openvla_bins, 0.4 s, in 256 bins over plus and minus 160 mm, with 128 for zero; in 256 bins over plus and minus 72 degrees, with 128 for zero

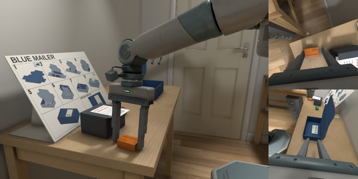R 147 -189 1251, -24 86 -45, -94 -8 34, 36. L -20 153 543, -7 99 12, -87 -12 47, 76. Base. Camera 1055, 0 -97 -24

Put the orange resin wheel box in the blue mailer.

128 128 128 128 128 128 71 128 130 128 128 128 127 142 128 128 128
